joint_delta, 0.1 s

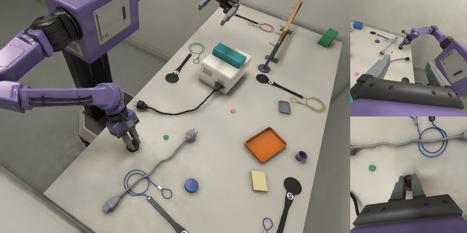R joints 106 83 67 128 42 80 35, 482 -330 839, 45 -6 -89, -13 -99 0, 20. L joints 148 53 34 95 38 -85 124, 483 159 1119, -11 -94 -32, -98 6 16, 94. Torso joints 644. Base. Camera 762 -612 1572, -25 52 -82, 84 54 9

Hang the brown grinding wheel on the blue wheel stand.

R532485522481533540463491 L499500500499500500500500 B500500500
